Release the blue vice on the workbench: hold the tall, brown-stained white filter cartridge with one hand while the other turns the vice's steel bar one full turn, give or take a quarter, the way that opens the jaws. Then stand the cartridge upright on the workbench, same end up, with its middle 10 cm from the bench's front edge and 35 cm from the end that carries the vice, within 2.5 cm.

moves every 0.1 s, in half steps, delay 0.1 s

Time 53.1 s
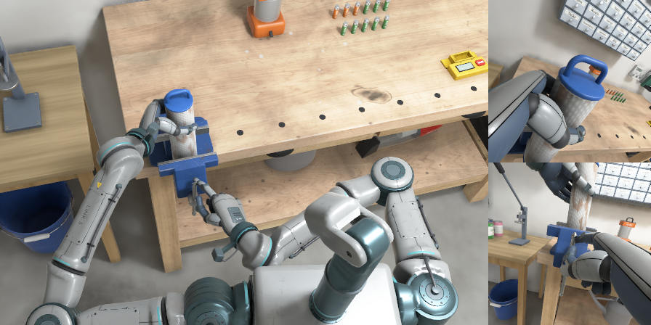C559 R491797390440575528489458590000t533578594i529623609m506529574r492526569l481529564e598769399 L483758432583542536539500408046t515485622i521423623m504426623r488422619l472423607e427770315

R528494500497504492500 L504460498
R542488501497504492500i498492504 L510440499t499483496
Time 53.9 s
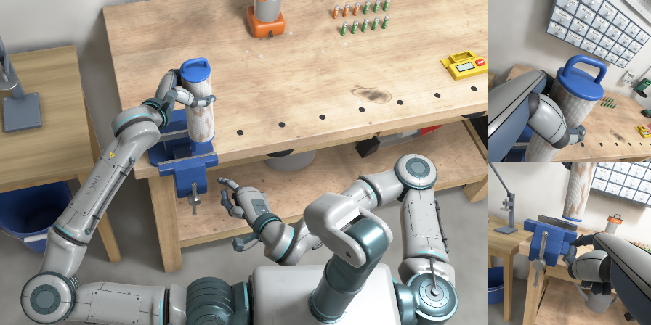C559 R508792392452584526490466593000t533578594i529610616m506529574r492526569l481529564e611764399 L497735438583543535539500408045t515484622i521423623m504426623r488422619l472423607e428749331

L573508568
L569522571
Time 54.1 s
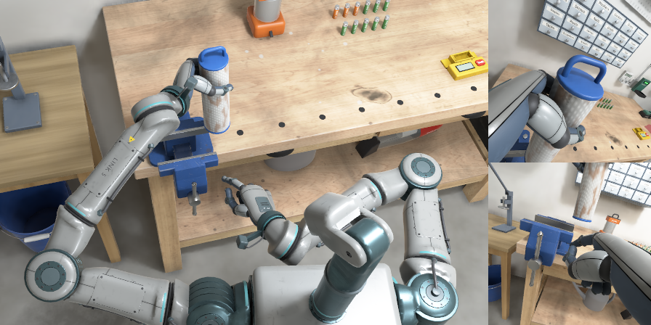C559 R509791392452584525489466593000t533578594i529610616m506529574r492526569l481529564e611764399 L504735444583543535539500408045t515484622i521423623m504426623r488422619l472423607e429745335

L563532573
L555540572e539472569
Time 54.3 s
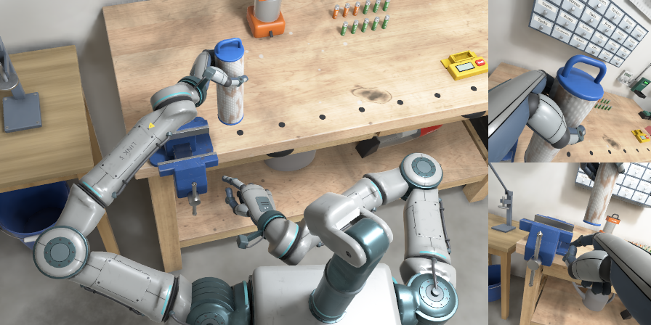C559 R509791392452584525489466593000t533578594i529610616m506529574r492526569l481529564e611764399 L512737451583543535539500408045t515484622i521423623m504426623r488422619l472423607e433738342

L549550574e541484571
L543560571502500500500e541492567
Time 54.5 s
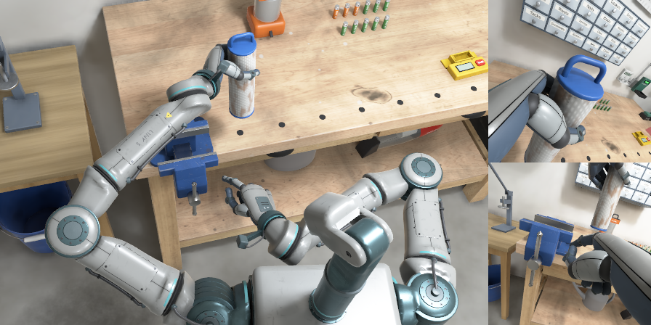C559 R509791392453584525489466593000t533578594i529610616m506529574r492526569l481529564e611764399 L519741459583543535539500408045t515484622i521423623m504426623r488422619l472423607e437735350

L535568567e538502561
L528580558e532518557
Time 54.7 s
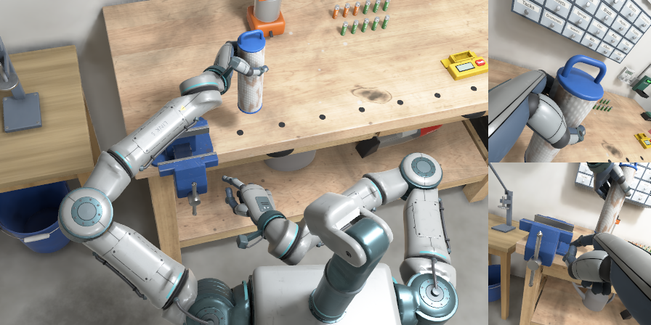C559 R509791392453584526490466593000t533578594i529610616m506529574r492526569l481529564e611764399 L524747467584542535538500408045t515484622i521423623m504426623r488422619l472423607e442734357

L519586548500498502500
L508580531
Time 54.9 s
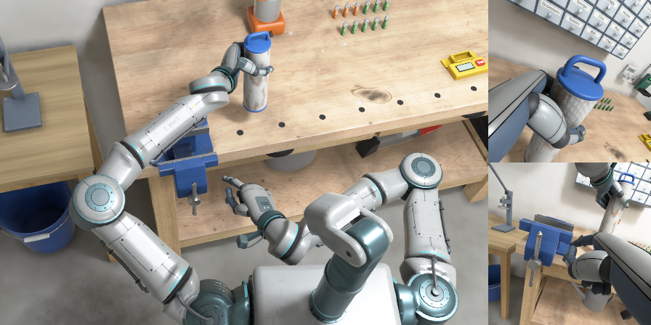C559 R509791392453584526490466593000t533578594i529610616m506529574r492526569l481529564e611764399 L528756474584542535538500408045t515484622i521423623m504426623r488422619l472423607e446735364

L503566514
L500548504
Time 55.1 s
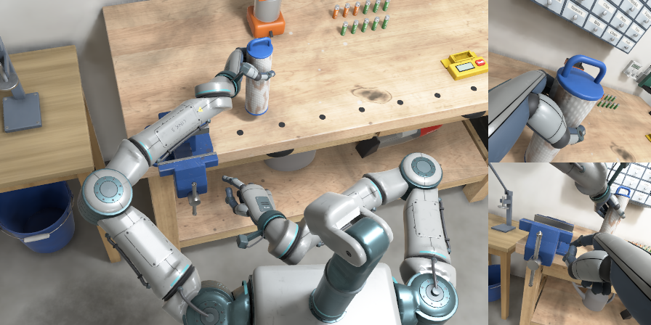C559 R509791392452584525490466593000t533578594i529610616m506529574r492526569l481529564e611764399 L529764477583543535539500408045t515484622i521423623m504426623r488422619l472423607e448739368

L498528500t499484497r500505499l503502500
L498516500
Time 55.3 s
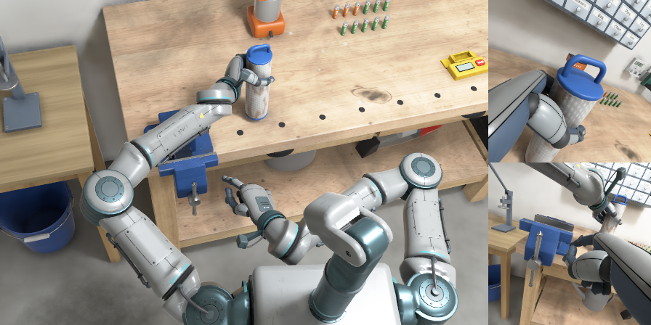C559 R509791392452584525489466593000t533578594i529610616m506529574r492526569l481529564e611764399 L529771478583543535539500408045t515484622i521423623m504426623r488422619l472423607e447743369

hold
Ll502501500
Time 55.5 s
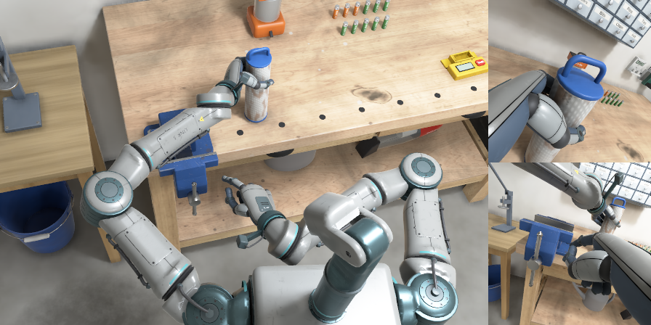C559 R509791392452584525489466593000t533578594i529610616m506529574r492526569l481529564e611764399 L529772478583543535539500408045t515485622i521423623m504426623r487422619l473423607e447744369

hold
hold
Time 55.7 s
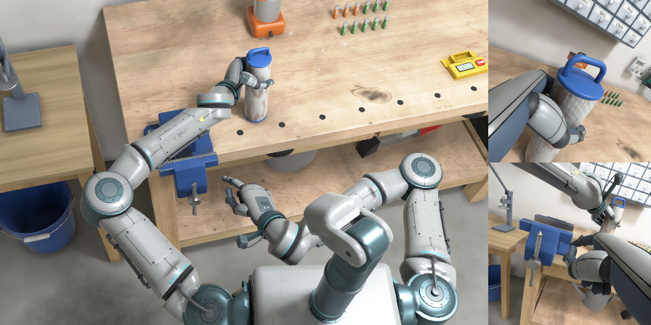C559 R509791392452584525489466593000t533578594i529610616m506529574r492526569l481529564e611764399 L529772478583543535539500408045t515485622i521423623m504426623r487422619l473423607e447744369

L500502500502500504500l500501500
L500506500501500508500
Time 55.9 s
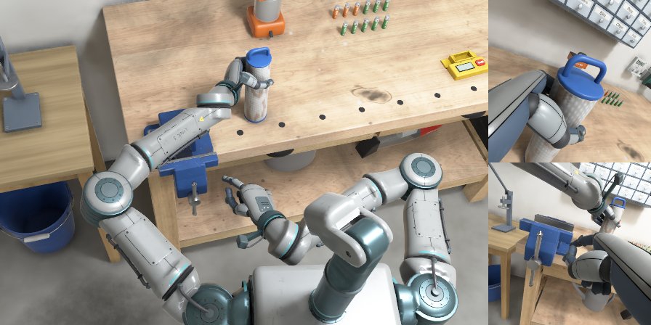C559 R509791392452584525489466593000t533578594i529610616m506529574r492526569l481529564e611764399 L529772478583543535539501408045t515485622i521423623m504426623r487422619l473423607e447744369

L502508498
L500508498
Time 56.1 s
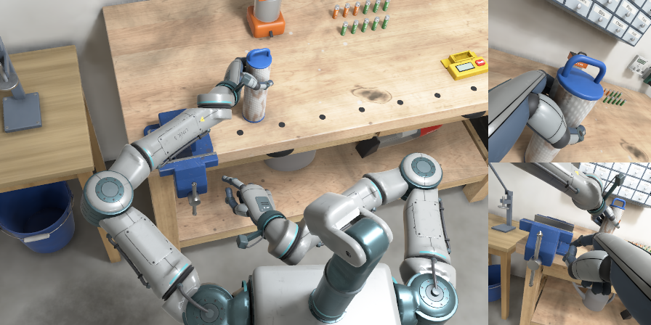C559 R509791392452584525489466593000t533578594i529610616m506529574r492526569l481529564e611764399 L529773478582546536539502408045t515485622i521423623m504426623r487422619l473423607e447744370

L500510500
L500510500
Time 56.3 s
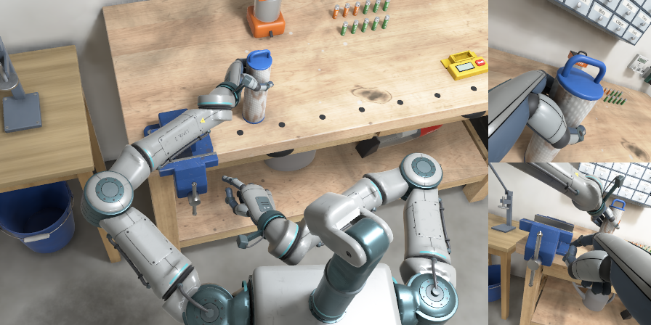C559 R509791392452584525489466593000t533578594i529610616m506529574r492526569l481529564e611764399 L529774478582545536539503408045t515485622i521423623m504426623r487422619l473423607e447744370

L500500500
hold
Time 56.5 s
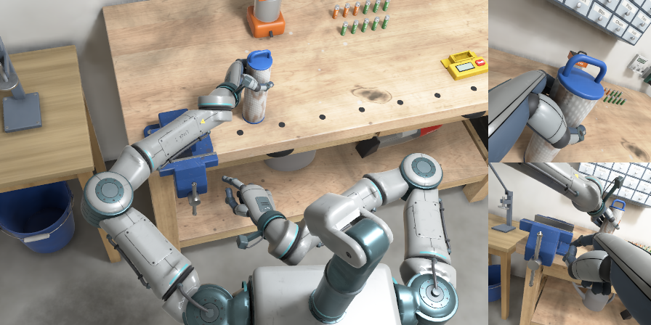C559 R509791392452584526489466593000t533578594i529610616m506529574r492526569l481529564e611764399 L529774478582546536539503408045t516485622i521423623m504426623r487422619l473422607e447744370

hold
hold
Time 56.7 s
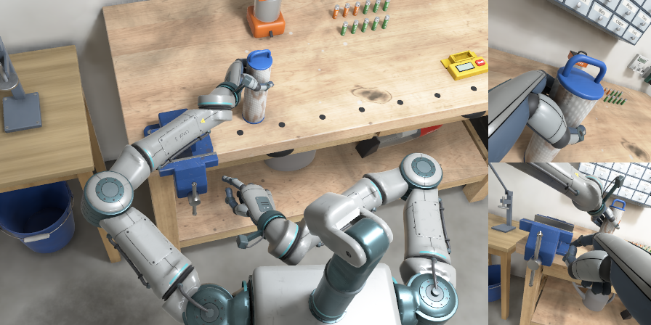C559 R509791392452584525489466593000t533578594i529610616m506529574r492526569l481529564e611764399 L529774478582546536539502408045t515485622i521423623m504426623r487422619l473423607e447744370

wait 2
Lt499487498i500503500m500505499r501504500l499501500
Lt499495499i500501500m500502499r500501500l500501500
Lt500501500i500499500m500499500r500499500l500499500
Lt500503500i500497500m500497500r500497500l501497499
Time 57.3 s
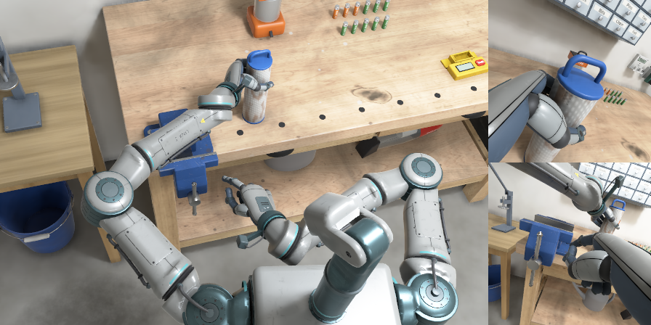C559 R509791392452584525489466593000t533578594i529610616m506529574r492526569l481529564e611764399 L529774478582546536539502408046t516485622i521422623m504425623r487422619l472422607e447744370

Lt500505500i500495500m500495500r500495500l500496499
Lt499515499i500486499m500482500r500486500l500488496
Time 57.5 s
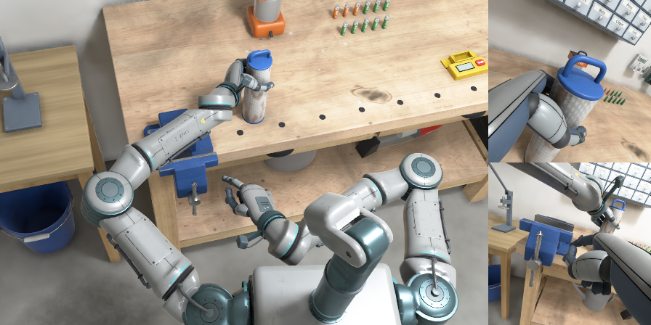C559 R509791392452584525489466593000t533578594i529610616m506529574r492526569l481529564e611764399 L529774478582546536539502408050t516487622i521420623m504424623r487420619l473420607e447744370

Lt499518500i500483498m500478500r500485500l499484495
Lt500512500i500486498
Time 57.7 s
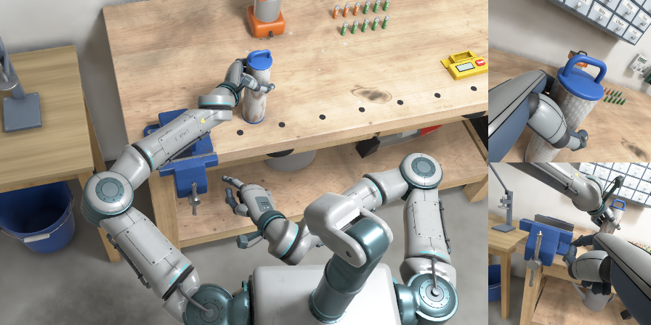C559 R509791392452584525489466593000t533578594i529610616m506529574r492526569l481529564e611764399 L529774478582546536539502408068t515496622i521412622m504413623r487412620l473413605e447744370

Lt500505500r500493500l499492497
Lr500495500
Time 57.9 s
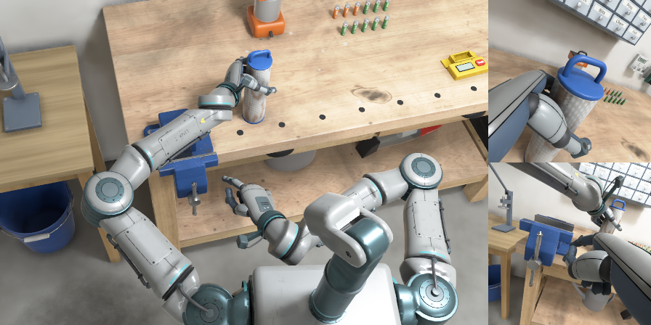C559 R509791392452584525489466593000t533578594i529610616m506529574r492526569l481529564e611764399 L529774478582546536539502408086t515504622i521403621m504402623r487405619l472405602e447744370

L498500500l500498499
L486498495
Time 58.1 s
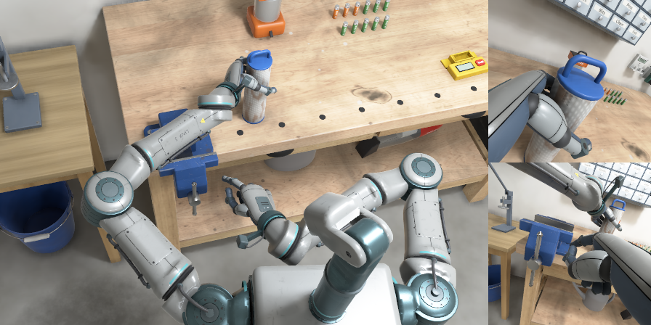C559 R509791392452584525489466593000t533578594i529610616m506529574r492526569l481529564e611764399 L529774478582546536539502408088t515504622i521402621m504401623r487401619l472403601e447744370

L471494488
L457490479
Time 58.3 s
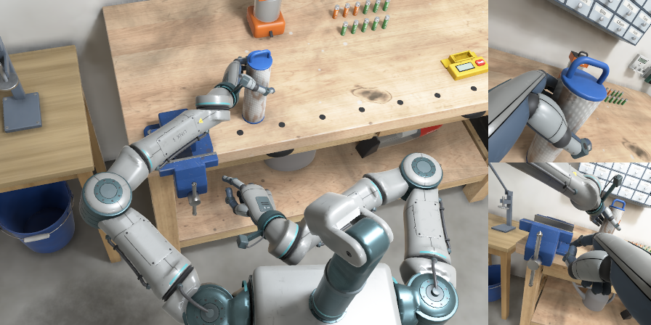C559 R509791392452584525489466593000t533578594i529610616m506529574r492526569l481529564e611764399 L527774477581546536539503408088t515504622i521402621m504401623r487401619l472402601e446744369

L448486474
L436476471
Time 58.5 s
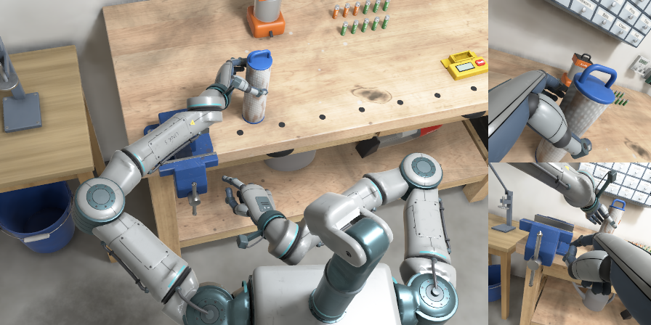C559 R509791392452584525489466593000t533578594i529610616m506529574r492526569l481529564e611764399 L522772475581546536539502408088t515504622i521402621m504401623r487401619l472402601e444743365

L426466468
L426458466
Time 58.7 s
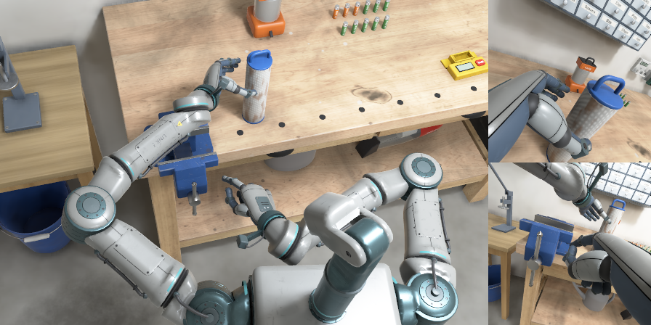C559 R509791392452584525489466593000t533578594i529610616m506529574r492526569l481529564e611764399 L514769472581546536539503408088t515504622i521402621m504401623r487401619l472402601e440742360

L432450469
L444450474
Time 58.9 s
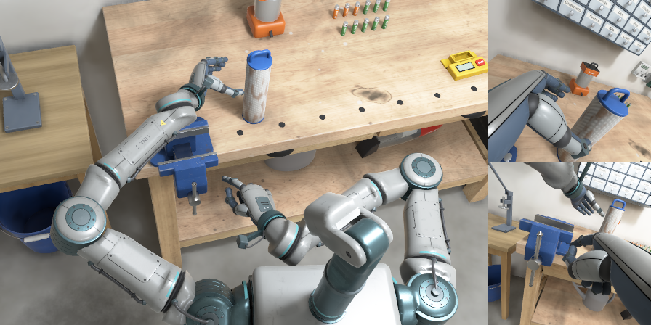C559 R509791392452584525489466593000t533578594i529610616m506529574r492526569l481529564e611764399 L506764468581545536539503408088t515504622i521402621m504401623r487401619l472402601e437739353

L455456479
L469466486
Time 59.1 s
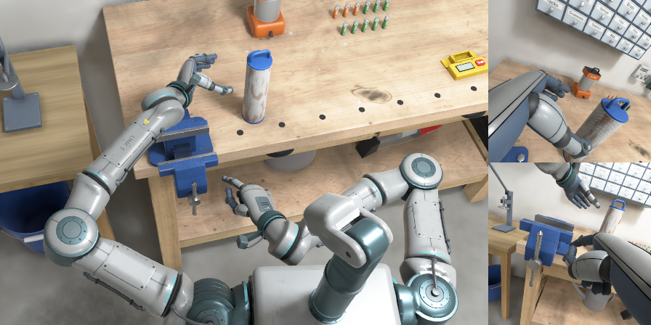C559 R509791392452584525489466593000t533578594i529610616m506529574r492526569l481529564e611764399 L500759465581545536539503408088t515504622i521402621m504401623r487401619l472402601e434740348

L477474490
L488484495
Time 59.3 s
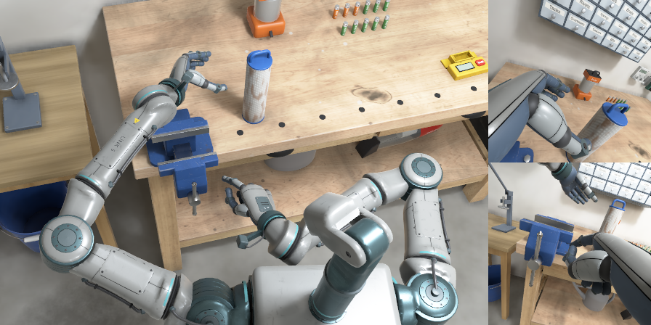C559 R509791392452584525489466593000t533578594i529610616m506529574r492526569l481529564e611764399 L497755464581546536539503408088t515504622i521402621m504401623r487401619l472402601e433741345

hold
hold
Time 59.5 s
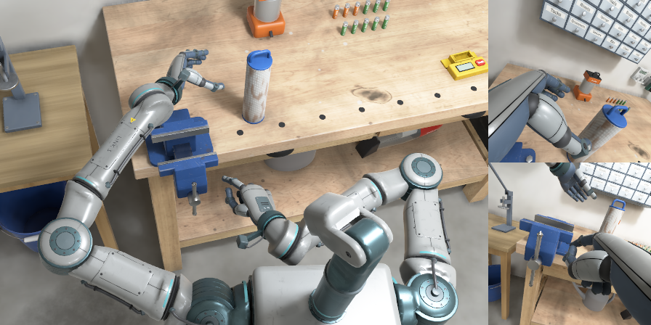C559 R509791392452584525489466593000t533578594i529610616m506529574r492526569l481529564e611764399 L496754464581546536539503408088t515504622i521402621m504401623r487401619l472402601e432742344

hold
hold
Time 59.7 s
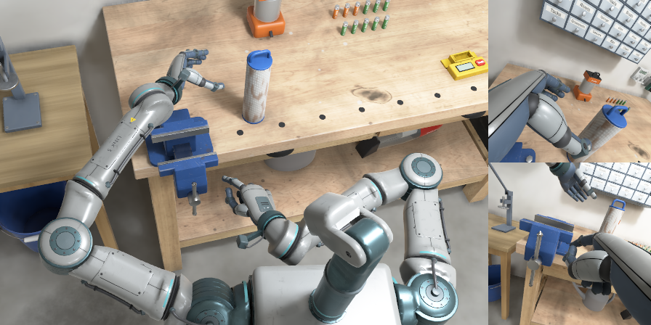C559 R509791392452584525489466593000t533578594i529610616m506529574r492526569l481529564e611764399 L496754464581546536539503408088t515504622i521402621m504401623r487401619l472402601e432742344

hold
hold
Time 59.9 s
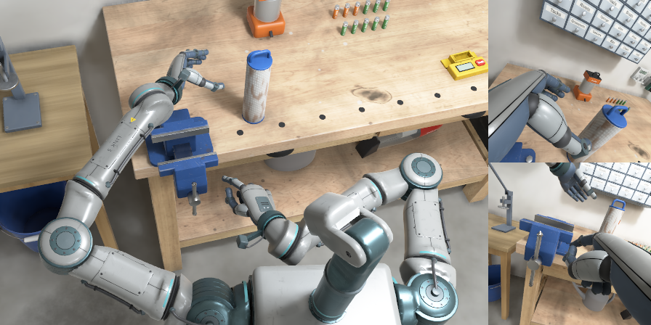C559 R509791392452584525489466593000t533578594i529610616m506529574r492526569l481529564e611764399 L496754464581546536539503408088t515504622i521402621m504401623r487401619l472402601e432742344

hold
hold
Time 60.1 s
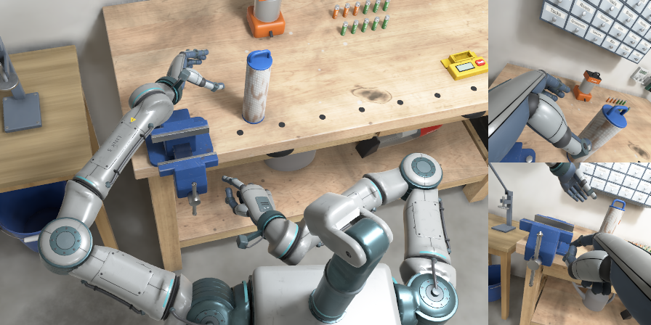C559 R509791392452584525489466593000t533578594i529610616m506529574r492526569l481529564e611764399 L496754464581546536539503408088t515504622i521402621m504401623r487401619l472402601e432742344

hold
hold
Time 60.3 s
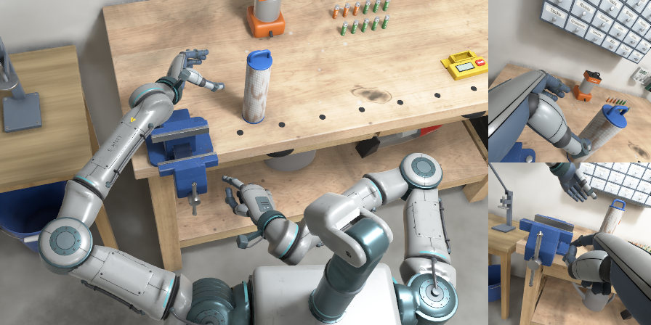C559 R509791392452584525489466593000t533578594i529610616m506529574r492526569l481529564e611764399 L496754464581546536539503408088t515504622i521402621m504401623r487401619l472402601e432742344

done
